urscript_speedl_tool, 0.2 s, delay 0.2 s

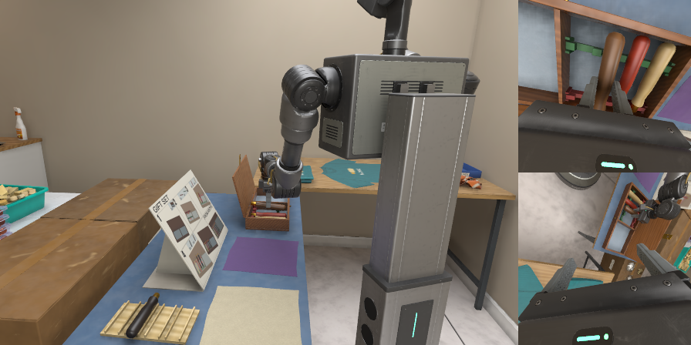R 395 182 1651, -38 89 -25, -74 -45 -50, 110. L 50 549 1428, 1 100 0, -10 0 -100, 26. Base. Camera 622, 0 27 96, 100 -1 0

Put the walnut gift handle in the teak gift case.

speedl(in_tool([0.000, 0.000, 0.000, 0.00, 0.00, 0.00]), a=5) # right
rq_move(0) # right
speedl(in_tool([-0.008, 0.001, 0.050, -0.01, 0.24, 0.00]), a=5) # left
rq_move(254) # left
set_base([0.000, 0.000, 0.00])
